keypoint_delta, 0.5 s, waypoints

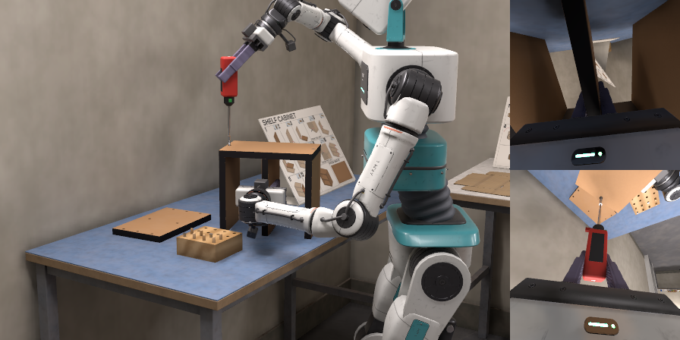R -89 178 2079, -69 71 -15, 21 -1 -98, 42. L 48 480 2074, 23 -2 97, -97 0 23, 18. Base. Camera 605, 0 21 98, 100 0 0

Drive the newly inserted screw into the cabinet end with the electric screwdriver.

R499509501504502490500502509 L500498500516506496481506505 B500500500
